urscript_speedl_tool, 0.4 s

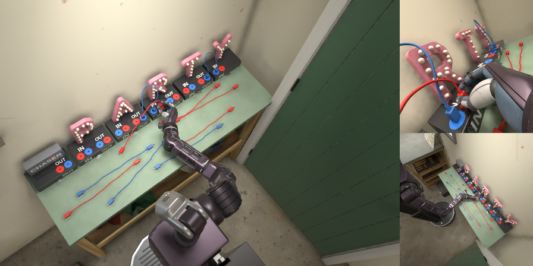R -22 1370 754, -65 33 69, 70 -10 71, 12, tips 14 28 105, 21 52 106, 6 54 106, -9 36 47, -18 35 42. Base. Camera 2285, 10 90 42, 99 -11 0

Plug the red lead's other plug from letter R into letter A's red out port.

speedl(in_tool([0.002, -0.065, -0.120, 0.40, -0.30, -0.16]), a=5)
rq_move(186)
set_thumb([-0.003, -0.011, -0.001])
set_index([-0.003, 0.007, -0.001])
set_middle([0.000, 0.003, -0.002])
set_ring([-0.001, -0.002, 0.012])
set_little([0.000, -0.004, 0.012])
set_base([0.000, 0.000, 0.000])
